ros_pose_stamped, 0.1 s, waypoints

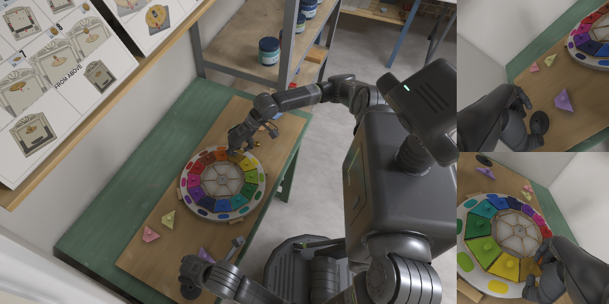R 391 -272 70, 1 0 -100, 85 53 1, 14, tips 17 26 106, 17 67 108, 7 43 74, -10 40 66, -22 39 59. L 441 188 107, 0 0 -100, -94 34 0, 14, tips 17 -27 106, 17 -68 108, 6 -44 74, -10 -40 66, -21 -39 59. Base. Camera 268 398 1051, 14 -56 -82, -98 -16 -6
right_pose: {position: {x: 0.3909, y: -0.2715, z: 0.0697}, orientation: {x: 0.484, y: 0.875, z: 0.003, w: 0.002}}
right_gripper: {position: 0.0141}
right_thumb: {thumb_x: 0.0169, thumb_y: 0.0264, thumb_z: 0.1062}
right_index: {index_x: 0.0172, index_y: 0.0675, index_z: 0.1078}
right_middle: {middle_x: 0.0065, middle_y: 0.0435, middle_z: 0.0743}
right_ring: {ring_x: -0.0097, ring_y: 0.0402, ring_z: 0.0658}
right_little: {little_x: -0.0218, little_y: 0.0395, little_z: 0.0593}
left_pose: {position: {x: 0.4414, y: 0.1881, z: 0.1065}, orientation: {x: -0.573, y: 0.820, z: 0.001, w: 0.002}}
left_gripper: {position: 0.0141}
left_thumb: {thumb_x: 0.0174, thumb_y: -0.0266, thumb_z: 0.1064}
left_index: {index_x: 0.0171, index_y: -0.0678, index_z: 0.1078}
left_middle: {middle_x: 0.0060, middle_y: -0.0436, middle_z: 0.0741}
left_ring: {ring_x: -0.0096, ring_y: -0.0405, ring_z: 0.0663}
left_little: {little_x: -0.0212, little_y: -0.0389, little_z: 0.0593}
base: {forward: 0.0000, left: 0.0000, turn_left: 0.000}

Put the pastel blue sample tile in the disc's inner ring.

right_pose: {position: {x: 0.3594, y: -0.3436, z: 0.0698}, orientation: {x: 0.698, y: 0.716, z: 0.002, w: 0.001}}
right_gripper: {position: 0.0148}
right_thumb: {thumb_x: 0.0170, thumb_y: 0.0261, thumb_z: 0.1059}
right_index: {index_x: 0.0169, index_y: 0.0682, index_z: 0.1077}
right_middle: {middle_x: 0.0066, middle_y: 0.0435, middle_z: 0.0741}
right_ring: {ring_x: -0.0098, ring_y: 0.0401, ring_z: 0.0658}
right_little: {little_x: -0.0216, little_y: 0.0395, little_z: 0.0594}
left_pose: {position: {x: 0.4415, y: 0.1883, z: 0.1064}, orientation: {x: -0.573, y: 0.819, z: -0.001, w: 0.001}}
left_gripper: {position: 0.0145}
left_thumb: {thumb_x: 0.0173, thumb_y: -0.0266, thumb_z: 0.1065}
left_index: {index_x: 0.0168, index_y: -0.0683, index_z: 0.1070}
left_middle: {middle_x: 0.0057, middle_y: -0.0440, middle_z: 0.0739}
left_ring: {ring_x: -0.0097, ring_y: -0.0405, ring_z: 0.0659}
left_little: {little_x: -0.0210, little_y: -0.0388, little_z: 0.0593}
base: {forward: 0.0000, left: -0.0001, turn_left: 0.000}
